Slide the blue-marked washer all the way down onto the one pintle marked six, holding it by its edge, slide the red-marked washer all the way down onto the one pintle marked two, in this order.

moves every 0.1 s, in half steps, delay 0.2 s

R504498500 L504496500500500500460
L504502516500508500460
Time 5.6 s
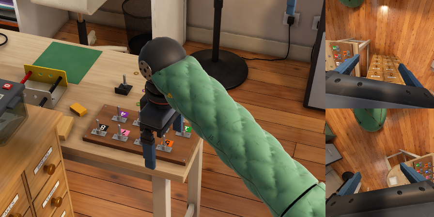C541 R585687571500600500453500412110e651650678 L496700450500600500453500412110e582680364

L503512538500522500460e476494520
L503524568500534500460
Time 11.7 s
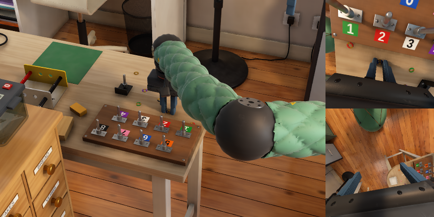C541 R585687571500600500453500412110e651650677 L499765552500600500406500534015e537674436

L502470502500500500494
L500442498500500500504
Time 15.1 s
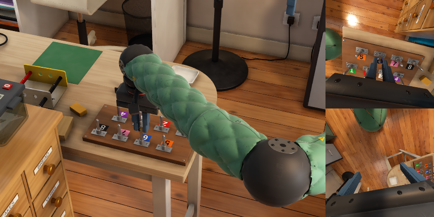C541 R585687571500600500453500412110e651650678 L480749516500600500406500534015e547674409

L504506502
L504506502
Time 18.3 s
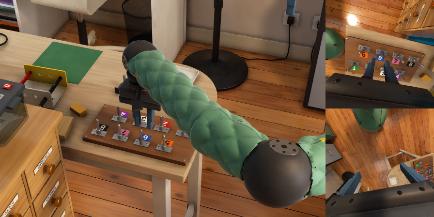C541 R586687571500600500453500412110e651650678 L485743519500600500406500534025e548672409

L589498556
L589500556
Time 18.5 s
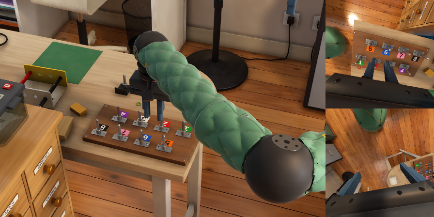C541 R586687572500600500453500412110e651650678 L493743524500600500406500534025e547671411

L583510552e485494536
L575534547e483500538
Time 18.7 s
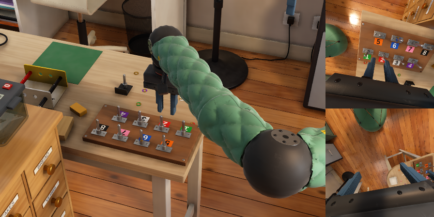C541 R585687572500600500453500412110e651650677 L502743530500600500406500534025e546670413

L557554535e481512534
L534568519e481526528
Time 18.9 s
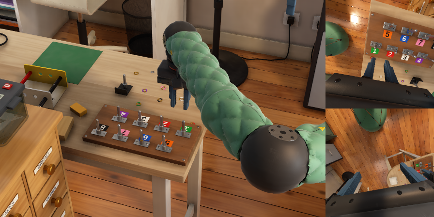C541 R585687571500600500453500412110e651650677 L510744535500600500406500534025e545669416

L512560508500500500500
L504546500
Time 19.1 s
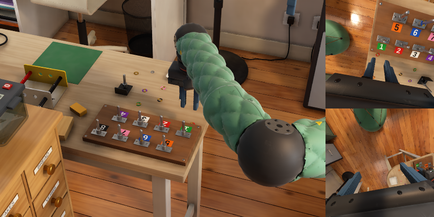C541 R586687572500600500453500412110e651650677 L515751538500600500406500534025e544671418

L504526500
L504510500
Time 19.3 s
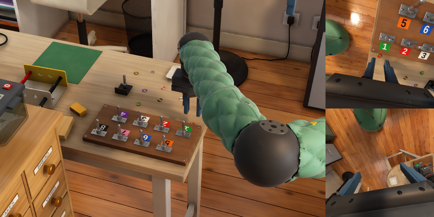C541 R585688571500600500453500412110e651650677 L516758538500600499406500534025e543673419

hold
hold
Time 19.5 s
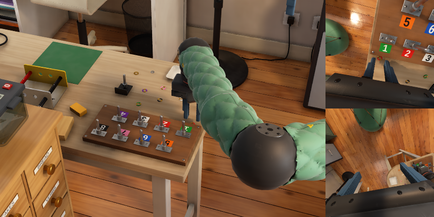C541 R585687571500600500453500412110e651650677 L516760538500600499406500534025e543674419

hold
hold
